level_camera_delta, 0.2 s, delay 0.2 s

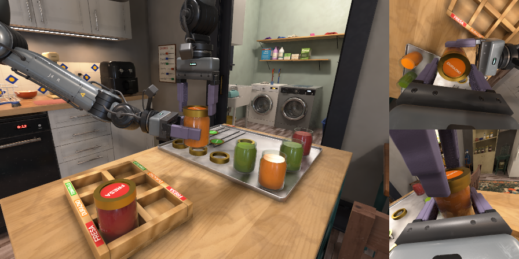R 14 158 506, 97 9 -22, -22 0 -98, 73. L 7 101 508, 0 100 0, -89 0 46, 72. Base. Camera 330, 0 30 95, 100 -1 0

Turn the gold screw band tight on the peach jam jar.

R500499498500499500487 L500498499499498500488 B500500500
